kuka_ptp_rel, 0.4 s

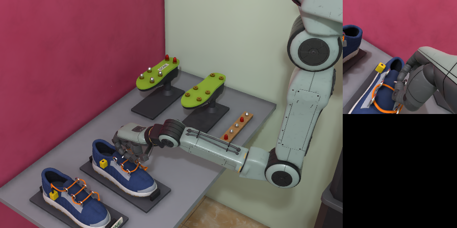R joints -21 -4 107 -19 -49 26, 597 163 909, 33 6 -94, 94 2 33, 0, tips 23 41 128, 25 61 130, 8 53 79, -14 50 71. Torso joints 739. Base. Camera -249 897 1928, 52 -60 -61, -76 -65 -1

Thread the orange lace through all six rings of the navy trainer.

PTP_REL {A1 -0.87, A2 -0.06, A3 -0.47, A4 0.69, A5 1.75, A6 1.69}
GRIP(0.5)
SET_thumb({thumb_x -0.5, thumb_y -1.2, thumb_z 1.0})
SET_index({index_x -0.1, index_y -0.5, index_z 0.8})
SET_middle({middle_x 0.1, middle_y 1.1, middle_z -2.2})
SET_ring({ring_x -0.1, ring_y 1.7, ring_z -3.4})
